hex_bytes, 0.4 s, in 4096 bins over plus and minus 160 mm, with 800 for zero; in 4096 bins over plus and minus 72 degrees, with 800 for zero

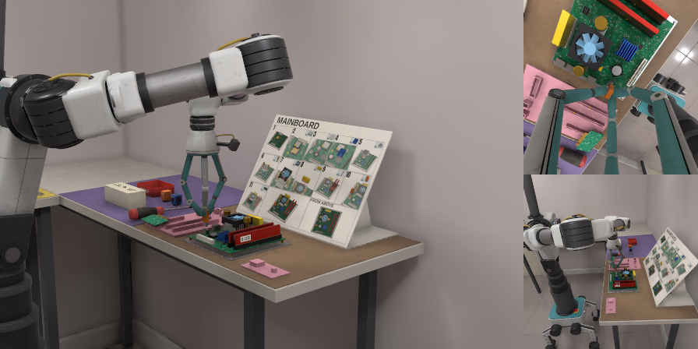R -139 440 1608, 0 100 0, -77 0 -64, 4, tips 0 -12 198, 4 5 197, -5 5 197. Base. Camera 510, 0 21 98, 100 0 0

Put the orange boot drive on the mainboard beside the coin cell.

7FA7F78438068197EBFAE800800800800800800800800800800800800
